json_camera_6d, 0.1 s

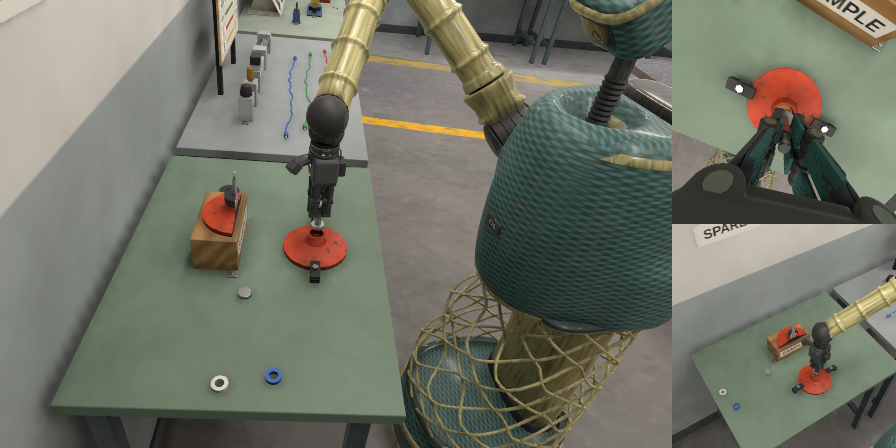R -39 -38 1125, -10 79 61, -19 -62 76, 11. Base. Camera 790, 9 -79 -61
{"arm": {"position": [-0.039, -0.038, 1.125], "rotation": [-0.977, 0.042, -0.208, -0.189, -0.616, 0.764], "gripper": 0.011}, "base": [0.000, 0.000, 0.000]}

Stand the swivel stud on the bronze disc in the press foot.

{"arm": {"position": [-0.041, -0.031, 1.131], "rotation": [-0.977, 0.040, -0.209, -0.189, -0.617, 0.764], "gripper": 0.007}, "base": [0.000, 0.000, 0.000]}
